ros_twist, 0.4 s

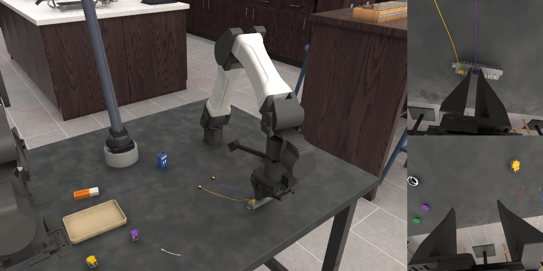R 397 -296 121, -1 0 -100, -7 100 0, 75. L 385 230 23, 0 1 -100, -8 100 1, 14. Camera 892 -250 575, -75 46 -48, 52 85 0

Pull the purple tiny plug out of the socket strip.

right_twist: {linear: {x: 0.000, y: 0.000, z: 0.000}, angular: {x: 0.00, y: 0.00, z: 0.00}}
right_gripper: {position: 0.075}
left_twist: {linear: {x: 0.000, y: 0.001, z: -0.001}, angular: {x: 0.01, y: 0.00, z: 0.00}}
left_gripper: {position: 0.000}
